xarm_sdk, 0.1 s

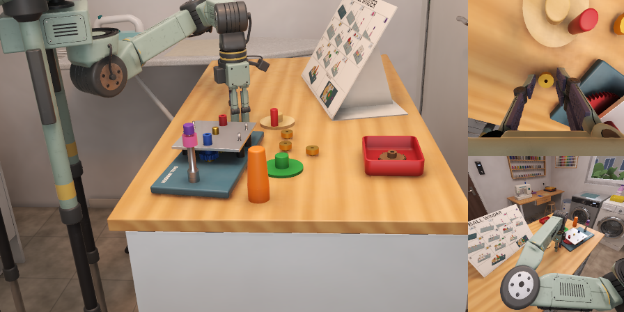R 539 -194 23, 0 0 -100, 3 -100 0, 38. Base. Camera 253 -1428 473, 20 90 -40, 97 -24 -6
arm.set_servo_cartesian([538.7, -193.8, 23.2, 179.9, -0.1, 2.0])
arm.set_gripper_position(270)
base.move(0.0, 0.0, 0.0)

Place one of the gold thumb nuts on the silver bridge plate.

arm.set_servo_cartesian([538.7, -193.8, 22.3, 179.9, -0.1, 2.0])
arm.set_gripper_position(135)
base.move(0.0, -0.1, 0.0)
